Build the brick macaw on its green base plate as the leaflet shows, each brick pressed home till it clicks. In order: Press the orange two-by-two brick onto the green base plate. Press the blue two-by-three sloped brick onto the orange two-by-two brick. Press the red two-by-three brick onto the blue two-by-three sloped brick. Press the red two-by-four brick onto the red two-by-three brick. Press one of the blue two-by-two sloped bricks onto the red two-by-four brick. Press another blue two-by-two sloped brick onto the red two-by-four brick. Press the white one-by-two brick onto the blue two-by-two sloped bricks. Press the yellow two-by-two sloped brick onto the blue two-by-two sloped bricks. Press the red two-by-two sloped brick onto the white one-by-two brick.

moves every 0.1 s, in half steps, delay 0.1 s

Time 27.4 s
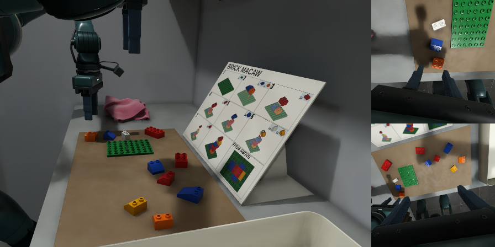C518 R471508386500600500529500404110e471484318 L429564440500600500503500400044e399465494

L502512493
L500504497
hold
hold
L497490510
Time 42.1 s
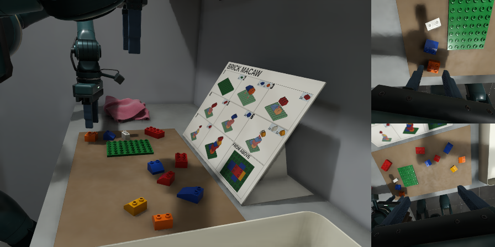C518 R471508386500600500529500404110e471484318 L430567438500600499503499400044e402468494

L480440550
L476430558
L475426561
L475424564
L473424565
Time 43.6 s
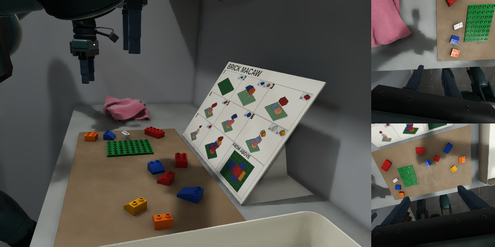C518 R471508386500600500529500404110e471484318 L422540458500600500503500400044e367467506

L527578435e610488460
L526578438e610502457
L522572446e598512457
L519560456e580516460
L512544469e554514472
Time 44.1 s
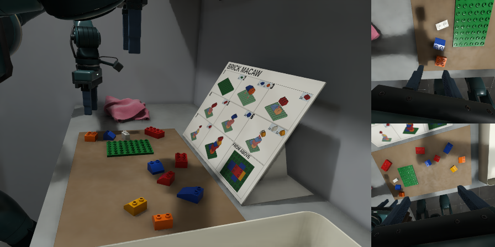C518 R471508386500600500529500404110e471484318 L428561442500600500503500400044e395464496

L507528482e532514483
L502514493e514510495
Le503506500
hold
hold
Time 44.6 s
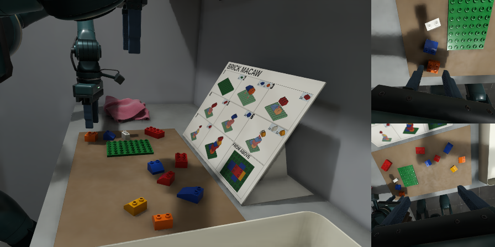C518 R471508386500600500529500404110e471484318 L430567437500600500503500400044e404467492

L496490508
L494478519
L486460535
L480442550
L477428560
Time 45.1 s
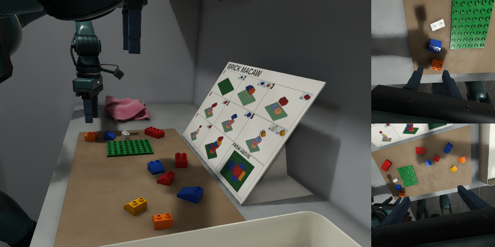C518 R471508386500600500529500404110e471484318 L429563441500600499503499400044e397465496

L474424562
L474424562
L475424564
L476424565
L475424564
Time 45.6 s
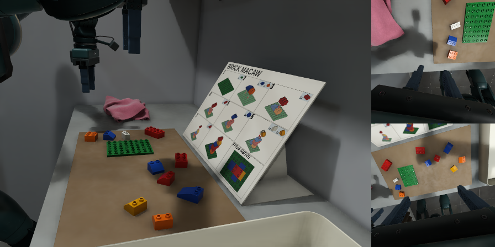C518 R471508386500600500529500404110e471484318 L422543458501600499503499400044e367468506

L477430557
L482444543
L500494500e507500500
L518544457
L527570435
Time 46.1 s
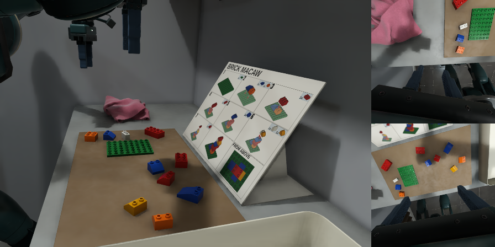C518 R471508386500600500529500404110e471484318 L418529468501600499503499400044e354475509

L528574434
L527576435
L527576435
L527578435
L525578436
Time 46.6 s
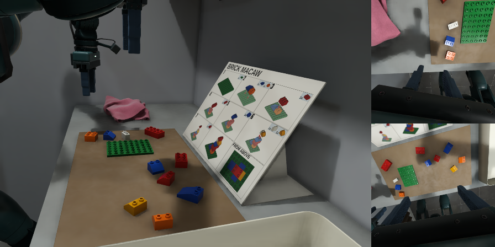C518 R471508386500600500529500404110e471484318 L425549451500600500503500400044e378463502

L524572445e600512457
L519562456e580530470
L513544470e552536486
L507528482e529530496
Le512516499
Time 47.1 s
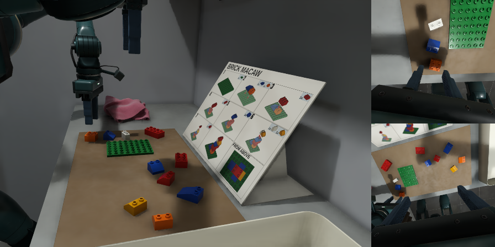C518 R471508386500600500529500404110e471484318 L430566438500600500503500400044e402467494

L502504499
hold
hold
hold
L500500503502498499500
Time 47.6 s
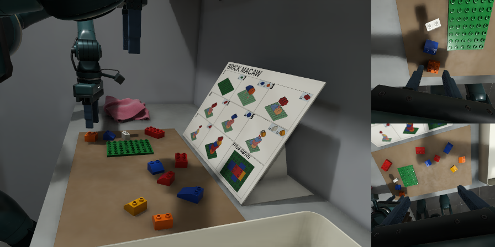C518 R471508386500600500529500404110e471484318 L430567438500600499503499400044e403469494

L500498507
L502496516504496499500
L505492526506494498500
L506490535506492498500
L505488544508488497500e471486512
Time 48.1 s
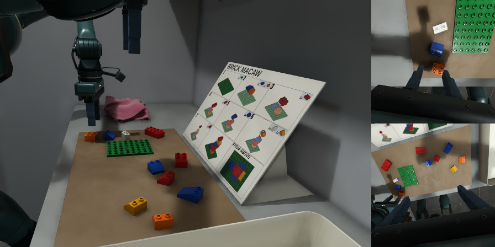C518 R471508386500600500529500404110e471484318 L431567441501600502506502400044e401468495

L504486552509486496500e466480511
L504482559508484494500e457478512
L501480564508482494500e451480514
L497478570509480496500e446482515
L493476570509478496500e442486516
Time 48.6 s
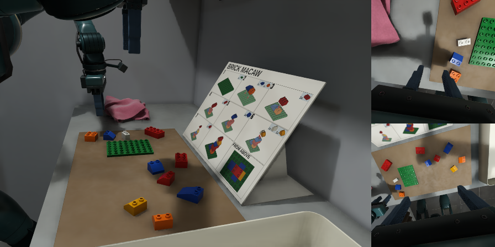C518 R471508386500600500529500404110e471484318 L431562457505599511521509403044e391463498

L490476570508476494500e438490517
L485476571506476495500e433496517
L481478569504476495500e429498515
L475482564502474493500e426504515
L470484557501474494500e426512515
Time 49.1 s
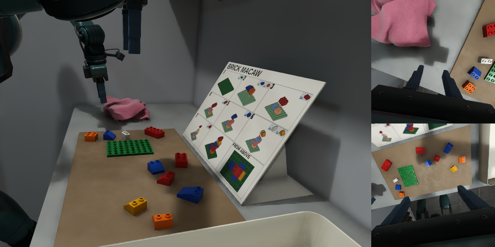C518 R471508386500600500529500404110e471484318 L427556476506598517543513410044e373462502

L470490550496474495500e428520514
L471496542495476496500e431528514
L470500530492478496500
L472506519489480496500
L476512508485482496500e446554515
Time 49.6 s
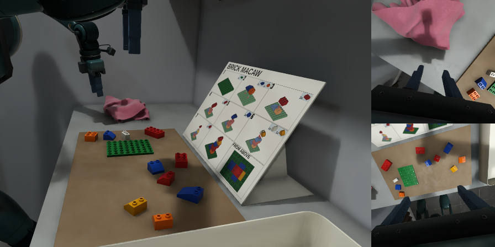C518 R471508386500600500529500404110e471484318 L419554487508599513562506422044e353469506

L482516496483486498500e456564515
L488520484483492498500e468568514
L494522475483496498500e477570512
L501522464480498497500e488572511
L506522455480502497500e500572510
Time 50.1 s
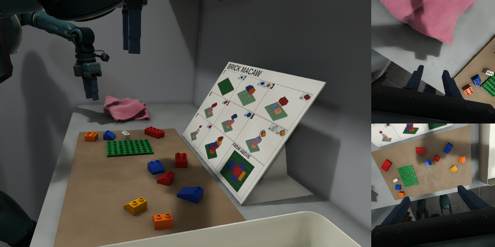C518 R471508386500600500529500404110e471484318 L416559483510599499569492428044e342485509

L512518449482508499500e513570510
L518514444483512498500
Re499500498 L520512440484516499500e533564508
L521508437487520500500e545556506
L523502433490524500500e555546507
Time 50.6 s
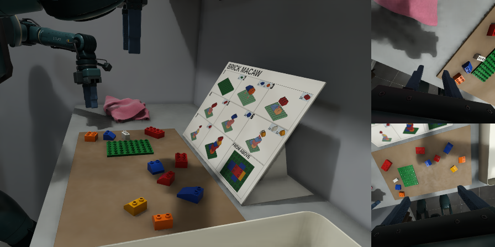C518 R471508386500600500529500404110e471484318 L420563470511598482562479425044e345503512

L521500434494524499500e558540504
L519498441496524498500e560526500
L515496446499526498500e560520497
L514494452503526500500e562510499
L511494454506526501500e565502497
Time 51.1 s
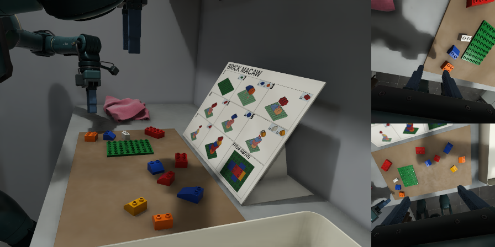C518 R471507386500600500529500404110e471484318 L425562453507597476543475413044e361513513

L510494463507526500500e562494493
L506494468510524500500e558488494
L505494474510522500500e556484491
L504492479512522499500e552478489
L504494485513520500500e547478490
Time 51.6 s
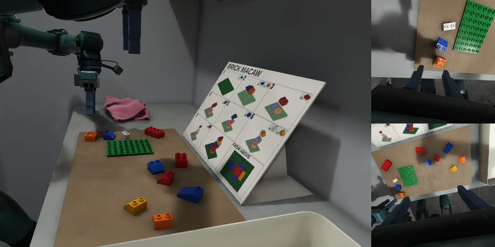C518 R471508386500600500529500404110e471484318 L427561444502598483522483404044e377511512

L503494490513516500500e542476489
L502494493513514500500e536476491
L502494496512514499500e530476490
L502496499510512500500
L502496499510508500500e521482494
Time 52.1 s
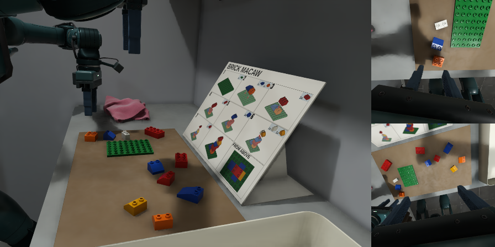C518 R471508386500600500529500404110e471484318 L428559442500600494508494400044e388504509

L502498499507506500500
L500498500507506500500e514484495
L501498502
hold
hold
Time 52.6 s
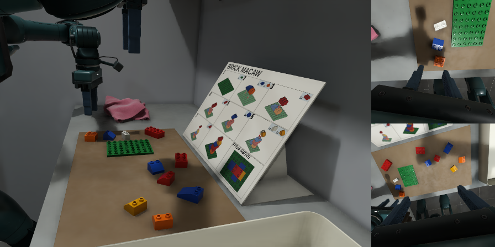C518 R471508386500600500529500404110e471484318 L428559442500600500503500400044e392501508

hold
L499512496
L502526489
L504544479
L505554474
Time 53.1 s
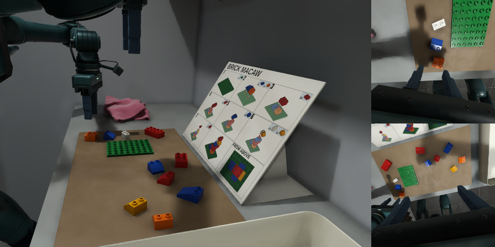C518 R471508386500600500529500404110e471484318 L429562441500600500503500400044e393502507

L504546482
L502532493
L500530500
L500534500
L500530500
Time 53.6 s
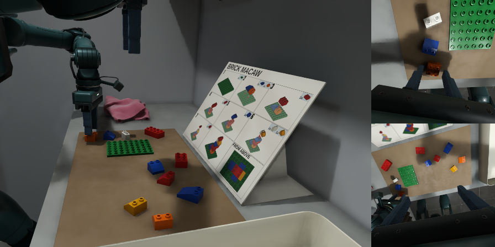C518 R471508386500600500529500404110e471484318 L429574438500600500503500400044e398508505

L500520500502500499500
L500510500
hold
hold
L500500500500500500460
L500500500500500500460
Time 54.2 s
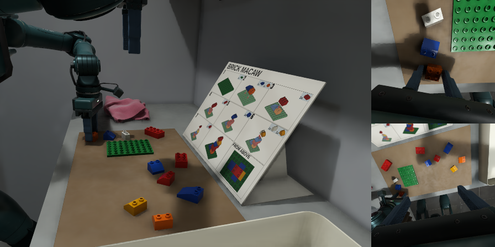C518 R471508386500600500529500404110e471484318 L429577438500600500503500400044e398510504

L500500500500500500460
L500500500500500500465
hold
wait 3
R508510497500504500460e497496490 L500486500
R516524491499510498460e494490479 L506472498498498501500
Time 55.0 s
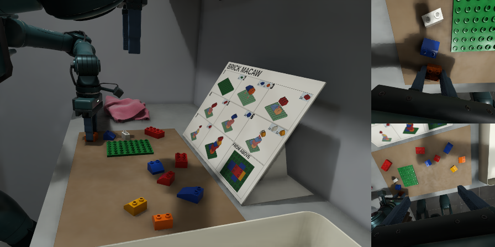C518 R471508386500600500529500404110e471484318 L429577438500600500503500400030e398510504

R530548483499518498460e490486463 L526456491498494501500
R543568478500526500460e488488457 L548450481500490500500e537470480
R554580472501528502460e493510460 L572460473500486500500
R557584470500530500462e499530468 L589476469500482500500
R557588470500530500500 L595492467500482500500
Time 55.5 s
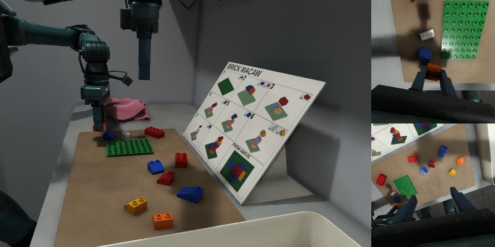C518 R480522382500600500512500401073e469483309 L439567434500600500510500400030e405505501

R557590470502530499500 L592504466499482498500
R556590468502530499500 L582514469499482498500
R554588469500530500500 L569518476500482497500
R554588472500530500500 L546518485500486497500
R551588475500530500500 L524518492499492498500
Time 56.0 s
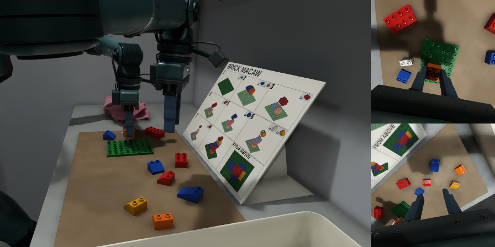C518 R496546373499600500484500401044e469494304 L462569427500600500527500404030e420506488

R545582476499530498500 L510518497
R536570481499528498500 L503516500500500500500
R523550488502522499500
R512530493502514499500
R505514496
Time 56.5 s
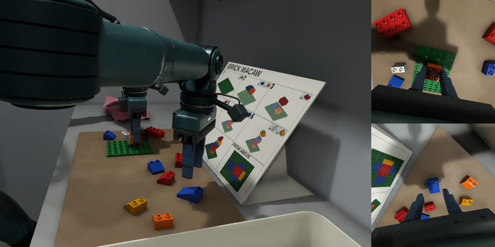C518 R506565368500600500459500409044e470504303 L465573426500600500530500405030e421508486

L500500500
hold
hold
hold
L497508500
L497516500
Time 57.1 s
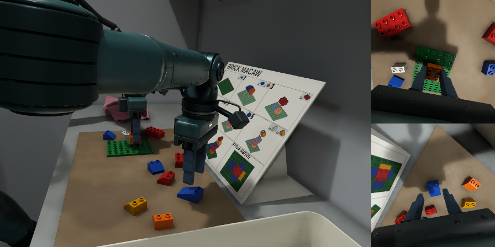C518 R507567368500600500457500410044e470504303 L465573426500600500530500405030e421508486

L500518500
L504512502
L503504498
L499502496
L497502500
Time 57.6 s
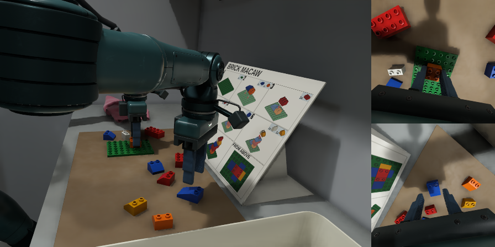C518 R507567368500600500457500410044e470504303 L465575426500600500530500405030e421510486

L495502506
L495506506
L498512501
L500516500
R501500502 L498520501
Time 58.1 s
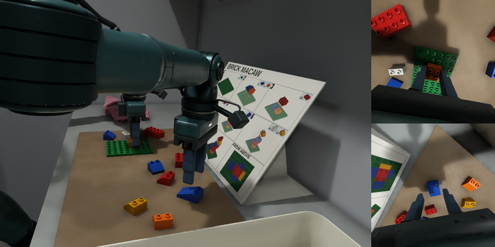C518 R507567367500600500457500410044e470504303 L465576426500600500530500405030e421510486

hold
L498516501
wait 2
R502514499 L498508501
R503528498 L500502500500500500513
R502538496500502500500 L500500500
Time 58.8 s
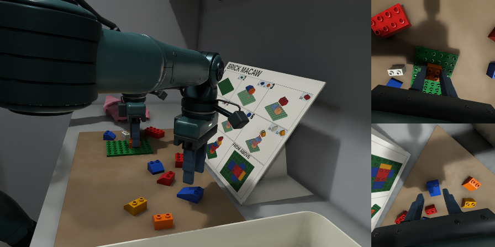C518 R507568368500600500457500410044e470505303 L465576426500600500530500405030e421510486

R500538497
R500532497
R500522500
R501510502 L500500500
hold
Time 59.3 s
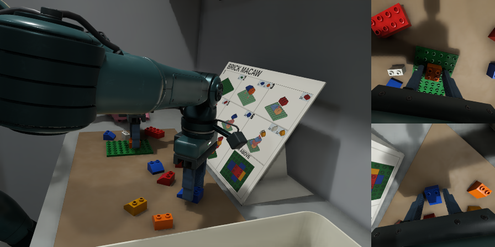C518 R507577367500600500456500410044e469509304 L465576426500600500530500405043e421510486

hold
R500500500500500500460
R500500500500500500460
R500500500500500500460
hold
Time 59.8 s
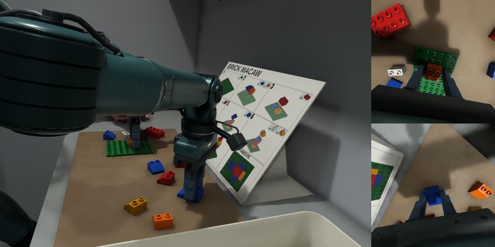C518 R507577367500600500456500410031e469509304 L465576426500600500530500405043e421510486

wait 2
L500490500
L503476500
L517456502500492500500
L534444505500480500500
L552442509500460500500
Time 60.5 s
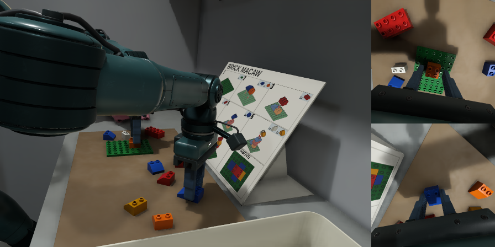C518 R507577367500600500456500410031e469509304 L466571427500600500532500405043e421508486

L564446512498440501500
L571450512498426501500
R500498500 L574452512500422500500
R498488501 L577456513502422499500
R495474506500498500500 L577460513500422497500
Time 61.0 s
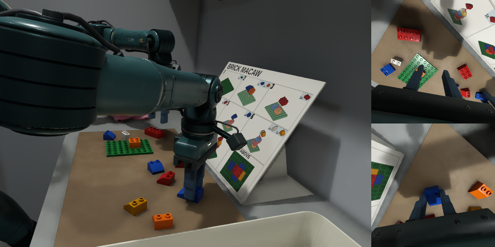C518 R507577367500600500456500410031e469509304 L483557430499600500577500436043e427501479

R479460526500490500500 L570470513499420498500
R460454547500482500500 L560480510499424498500
R443460565498476501500 L542494506500444500500
R436470575498474501500 L524504505502466499500
R433480580500472500500 L510508503502484499500
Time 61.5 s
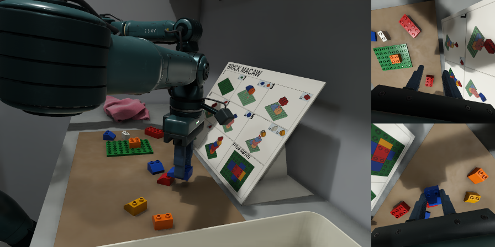C518 R499567376500600500467500406031e471505307 L500550433499600499600501498043e433498467

R431486581501472502500
R431492581501472502500
R433494580500472500500 L500502500499500498500
R431498581500472500500
R431500581500472500500 L500500500
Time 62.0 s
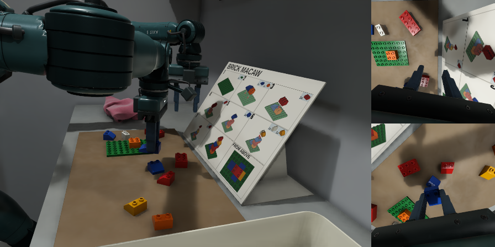C518 R481564397500600499493499400031e473504323 L501551434500600500600500506043e434498466

R431504579501472502500
R433506577503472500500
R438508571503470500500
R450510560500472500500
R466512541500480500500
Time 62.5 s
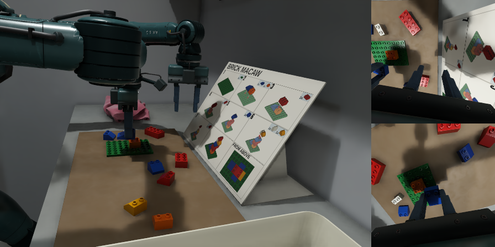C518 R462565417500600500519500402031e471505343 L501551434500600500600500506043e434498466

R480512523500488500500
R492512509
R498512504
R500508500
hold
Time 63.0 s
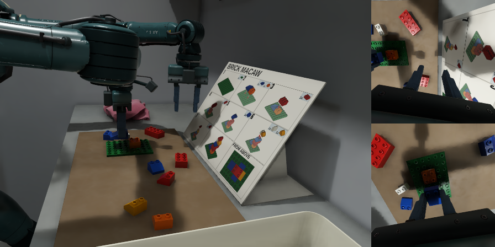C518 R457568423500600500529500404031e469507350 L501551434500600500600500506043e434498466

hold
hold
R503512500
R504524502500498500500
R504526502
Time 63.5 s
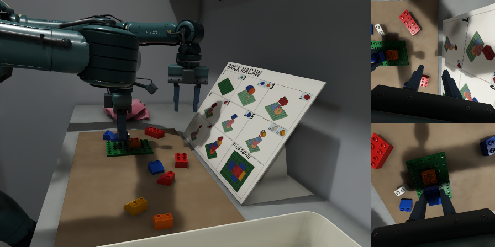C518 R457570423500600499529500404031e469508350 L501551434500600500600500506043e434498466

R503522500
R503516500
R503512500
R501506504
hold
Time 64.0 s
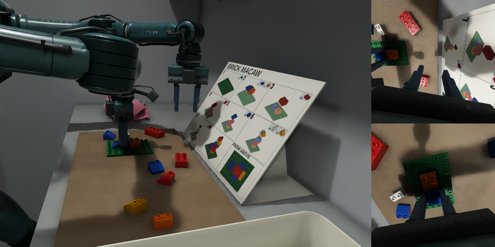C518 R458575424500600500530500405031e469510350 L501551434500600500600500506043e434498466

R502502499
R502502493
R502508493
R499512496
R499518498
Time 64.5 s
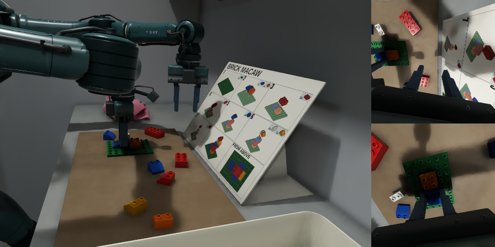C518 R458575423500600500530500405031e469510350 L501551434500600500600500506043e434498466

R498522497
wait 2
R499510498
R500502500500500500513
hold
R500500500
